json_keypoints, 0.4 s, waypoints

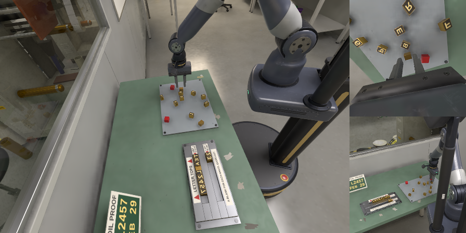R 510 70 46, 0 0 -100, 94 33 0, 29. Base. Camera 280 733 594, 27 -60 -75, -95 -30 -10
{"arm": {"points": [509.4, 69.9, 166.0, 486.8, 61.6, 45.9, 533.1, 77.7, 46.1]}, "base": [0.0, 0.0, 0.000]}

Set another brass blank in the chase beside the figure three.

{"arm": {"points": [508.8, 70.4, 164.0, 486.2, 62.2, 43.9, 532.4, 78.3, 44.1]}, "base": [0.0, -0.1, 0.000]}
